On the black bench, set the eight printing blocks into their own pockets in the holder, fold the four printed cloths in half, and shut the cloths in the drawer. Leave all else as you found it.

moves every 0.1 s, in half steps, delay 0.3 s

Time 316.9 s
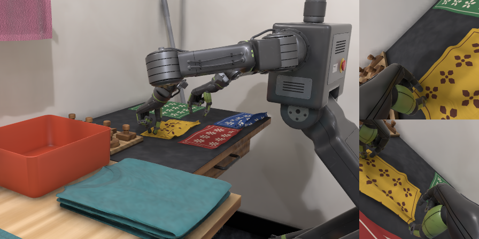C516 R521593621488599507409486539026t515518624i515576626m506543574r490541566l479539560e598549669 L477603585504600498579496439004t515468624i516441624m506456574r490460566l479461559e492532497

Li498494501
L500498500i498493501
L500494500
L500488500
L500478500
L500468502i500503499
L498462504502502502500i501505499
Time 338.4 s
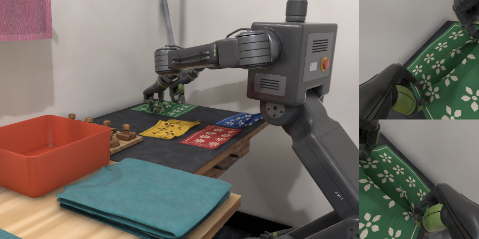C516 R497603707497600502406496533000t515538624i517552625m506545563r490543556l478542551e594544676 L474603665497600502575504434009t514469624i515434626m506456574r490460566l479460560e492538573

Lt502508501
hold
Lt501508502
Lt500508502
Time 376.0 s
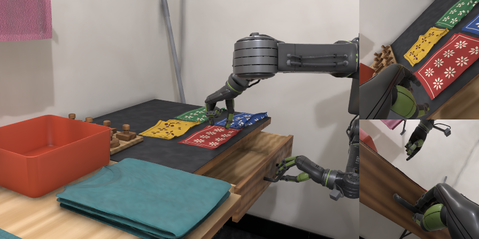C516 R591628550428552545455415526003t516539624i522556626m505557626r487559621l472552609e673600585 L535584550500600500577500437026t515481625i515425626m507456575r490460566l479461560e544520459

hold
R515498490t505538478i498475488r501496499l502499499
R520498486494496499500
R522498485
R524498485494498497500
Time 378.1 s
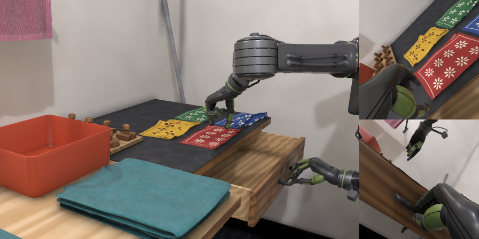C516 R600628544430557543450418528003t516539624i520556626m504557626r487559621l473553609e680601583 L535584550500600500577500437026t515481625i515425626m507456575r490460566l479461560e544520459

R524498485496498500500
R524496485
R524496485
R522496485
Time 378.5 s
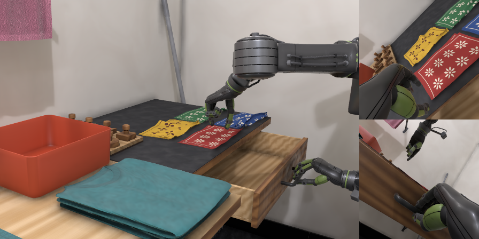C516 R603628543431558543450418529003t516539624i520556626m504557626r487559621l473553609e683601581 L535584550500600500577500437026t515481625i515425626m507456575r490460566l479461560e544520459

R522496485496498500500l499500500
R524496485
R524496483
R524496485496498500500
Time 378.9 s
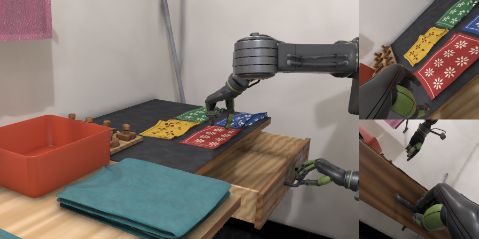C516 R605628542431558543450419529003t516539624i520556626m504557626r487559621l473553609e684601580 L535584550500600500577500437026t515481625i515425626m507456575r490460566l479461560e544520459

R524496485
R524496485
R524496485494498499500
R524496485
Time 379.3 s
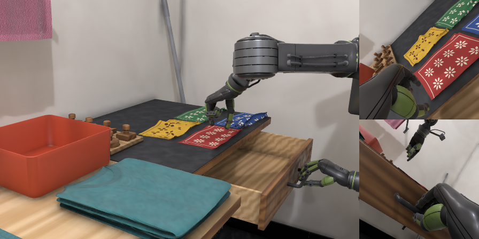C516 R607628540431559543449419529003t515539624i520556626m504557626r487559621l472553609e686601580 L535584550500600500577500437026t515481625i515425626m507456575r490460566l479461560e544520459

R524496485496498500500
R522496485e519500490
R522496485496498500500e521498490
R524496485e519498492
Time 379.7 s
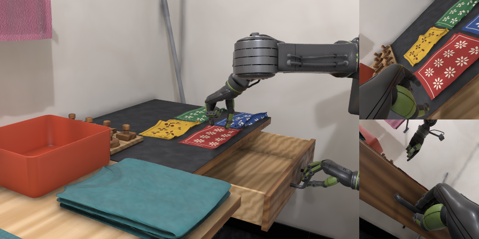C516 R609628539431559542448420530003t515539624i520556626m504557626r487559621l472553609e687601579 L535584550500600500577500437026t515481625i515425626m507456575r490460566l479461560e544520459

R524496483e517498492
R522496485496498500500e517498492
R522496485
R524496485
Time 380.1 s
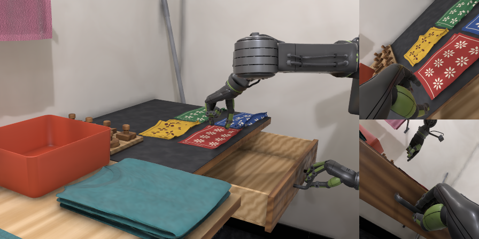C516 R611628538432560542448420530003t515539624i520556626m504557626r487559621l472553609e690601578 L535584550500600500577500437026t515481625i515425626m507456575r490460566l479461560e544520459

R524496483t506538477m501488493l498500500
R524496485494498499500
R522496485
R522496485
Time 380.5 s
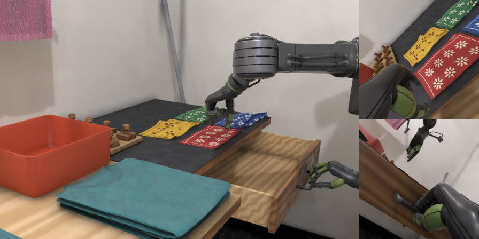C516 R613629536432560542448420530003t515539624i520556626m504557626r487559621l472553609e692601577 L535584550500600500577500437026t515481625i515425626m507456575r490460566l479461560e544520459

R522496485
hold
hold
hold
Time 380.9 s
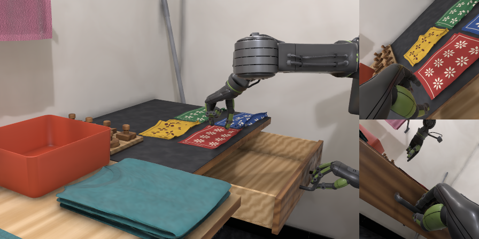C516 R615629535432561542447421530003t515539624i520556626m505557625r487559621l472554609e693600576 L535584550500600500577500437026t515481625i515425626m507456575r490460566l479461560e544520459

R509496493t503523490i500485494m500493497r500497499
R507496495t500502500i500499500m500499500r500499500l499500500
R505498495t500498500i500502500m500502500r500502500l500502500
R502498496498498502500t500497500i499504500m500504500r500504500
R500498498t500491499i499510499m500509499r500505499l500512500
Rt500488500i500512499m500512499r500512500l500514500
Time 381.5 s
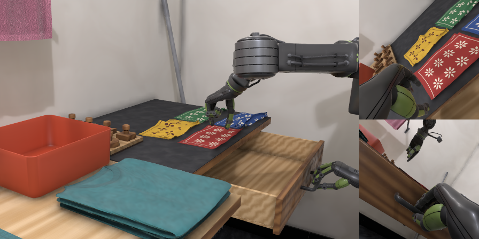C516 R616628535432561541447421530004t515538624i520557626m505558626r487559621l472553609e693600576 L535584550500600500577500437026t515481625i515425626m507456575r490460566l479461560e544520459

R502496500t500491500i501508499m500507500r500507500l500510500
R506492499i501502499m500501500r500502501l500506500
R513488495t500499500i501498500
R517484492l500502500e523496491
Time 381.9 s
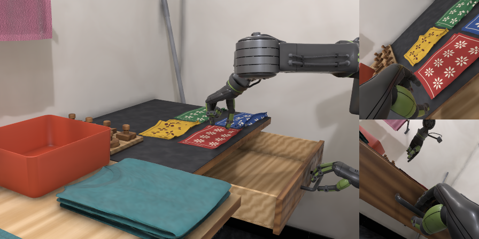C516 R616628534432561540447421531022t515530624i519567626m505567625r487567621l472564609e693600576 L535584550500600500577501437026t515481625i515425626m507456575r490460566l479461560e544520459

R517484492e530496487
R515486492e524496489
R511490495
R504496500
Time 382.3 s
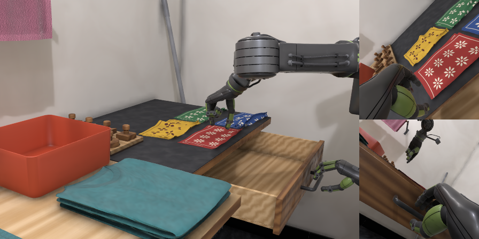C516 R618626533432561540447421531028t515525624i521568625m505569625r487569622l472570609e696600575 L535584550500600500577501437026t515481625i515425626m507456575r490460566l479461560e544520459

hold
hold
hold
hold
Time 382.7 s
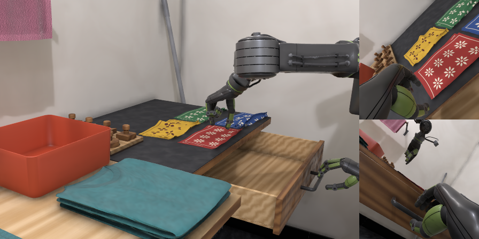C516 R620624532432561540447421531028t515525624i521568625m505569625r487569622l472570609e699599573 L535584550500600500577501437026t515481625i515425626m507456575r490460566l479461560e544520459

R500500502
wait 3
R510494519500496502500
R524490537502492504500
R536488555503488504500
R542486568503486506500
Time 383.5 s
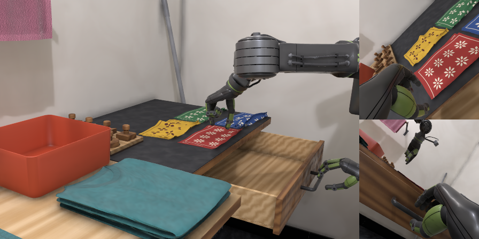C516 R620624532431561540447421531028t515525624i521568625m505569625r487569622l472570609e699599573 L535584550500600500577501437026t515481625i515425626m507456575r490460566l479461560e544520459

R547484576503484508500
R549478576503482508500
R542466573503484508500
R528450566503490510500
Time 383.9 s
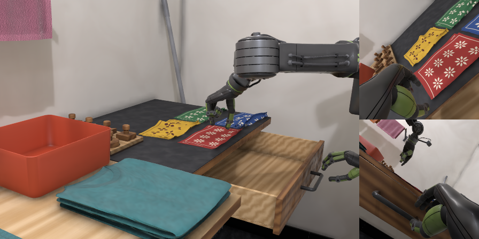C516 R628622545425557534448418524028t515525624i521568625m505568625r487569622l472570609e705596589 L535584550500600500577501437026t515481625i515425626m507456575r490460566l479461560e544520459

R512432554503494510500e512456564
R495422542503498508500e504464551
R471432539502500502500
R449446540498500496500
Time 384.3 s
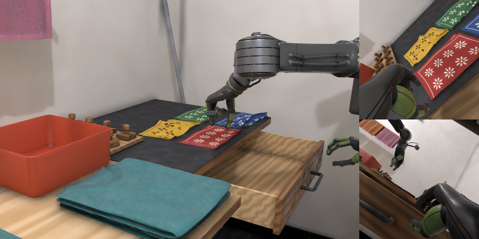C516 R636613560419551527451414517028t515525624i521568625m505568625r487569622l472570609e712585609 L535584550500600500577501437026t515481625i515425626m507456575r490460566l479461560e544520459

R429464540497502490500
R419476539496502485500
R415482538494500483500e459500523
R413484538494500483500e451500524
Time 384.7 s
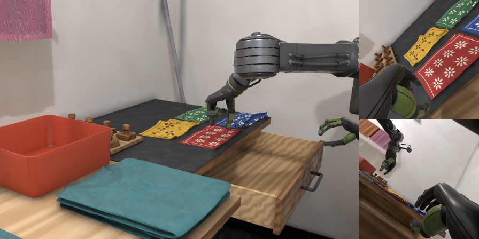C516 R628599569419552527451415516028t515525624i521568625m505568625r487569622l472570609e712578619 L535584550500600500577501437026t515481625i515425626m507456575r490460566l479461560e544520459

R415482536494500483500e447500522
R415482536492500481500e443500521
R419484537493502477500e437500519
R424482533491502475500e429498518
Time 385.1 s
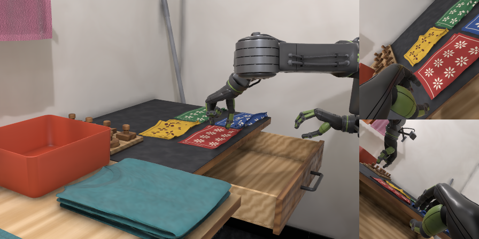C516 R609596577427563525440422520028t515525624i521568625m505568625r487569622l472570609e703578624 L535584550500600500577501437026t515481625i515425626m507456575r490460566l479461560e544520459

R432480528489502471500e425492517
R439482525488502468500e421488517
R441482523488502466500e418484514
R443484521488502466500e416480512
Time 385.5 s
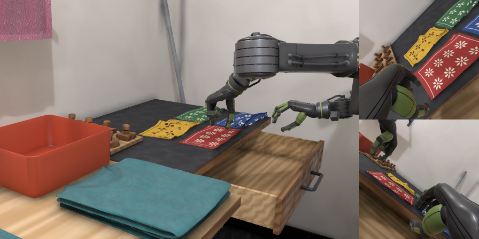C516 R592593584440577521427436525028t515525624i521568625m505568625r487569622l472570609e689578629 L535584550500600500577500437026t515481625i515425626m507456575r490460566l479461560e544520459

R445484522486502466500e420474509
R449486522486502466500e425472505
R447488522488502466500e427470501
R447492524488502468500e430470498
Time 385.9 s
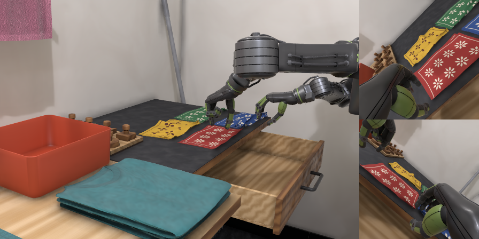C516 R579590589461591514414459531028t515525624i521568625m505568625r487569622l472570609e671574632 L535584550500600500577500437026t515481625i515425626m507456575r490460566l479461560e544520459

R451494522487502470500
R461496520489502475500
R470496515492502481500
R478496512495502487500
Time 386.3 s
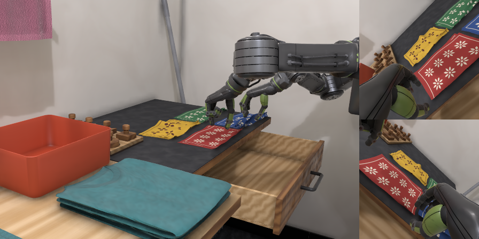C516 R568588594486599506408485535028t515525624i521568625m505568625r487569622l472570609e655568632 L535584550500600500577500437026t515481625i515425626m507456575r490460566l479461560e544520459

R491498505497502494500
R500498502
hold
hold
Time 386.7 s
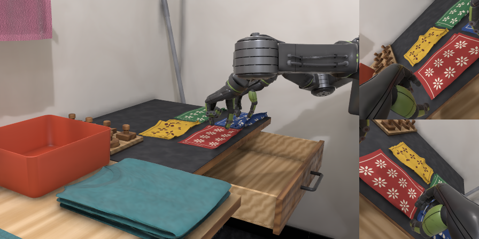C516 R562588597500600501407500537028t515525624i521568625m505568625r487569622l472570609e646564631 L535584550500600500577500437026t515481625i515425626m507456575r490460566l479461560e544520459

hold
hold
R504498498
hold
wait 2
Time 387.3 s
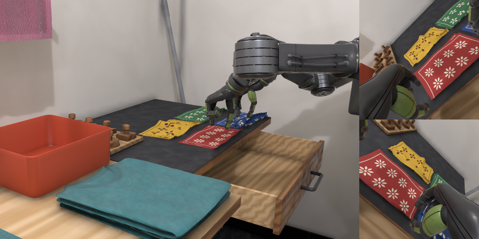C516 R562588597500600500407500537028t515525624i521568625m505568625r487569622l472570609e646563631 L535584550500600500577500437026t515481625i515425626m507456575r490460566l479461560e544520459

Rt500499501i500502501m499499500
Rt500491502i499511502m500492496r501495497l501499500
Rt500478502i497524502m501479478r502479484l503487495
Rt500469499i495531498m502479463r502473467l507471480
Rt500472497i497525496m500488461r502479454l506471462
Rm501495476l503485462
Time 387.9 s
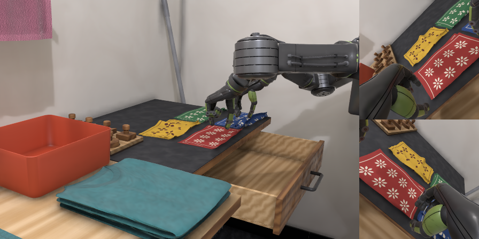C516 R562588597500600500407500537031t515523625i521572627m504566624r487568621l472570609e646564631 L535584550500600500577500437026t515481625i515425626m507456575r490460566l479461560e544520459

Ri498506498r500500481l500498476
Rm500499494r500501493l500501488
Rr500501496
Rt500516502i500489502m500500497l500500497 L502500500t500494500i500506500
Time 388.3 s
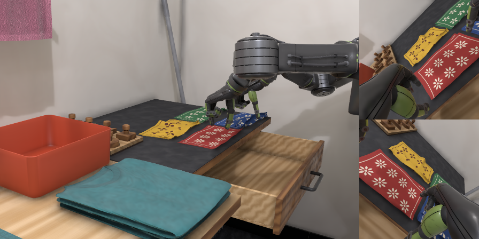C516 R562588597500600500407500537069t515490624i517604624m506545580r490539574l479538572e646564631 L535584550500600500577500437026t515481625i515425626m507456575r490460566l479461560e544520459

R502502500 L502502500
R500504500t500513501i500487501 L502506502t500494500i500507500
R500508502t500508500i500489500 L502508502t500495500i500506500
R500508502502500502500t500509499i500490499 L502510502t500497499i500505499m500500499
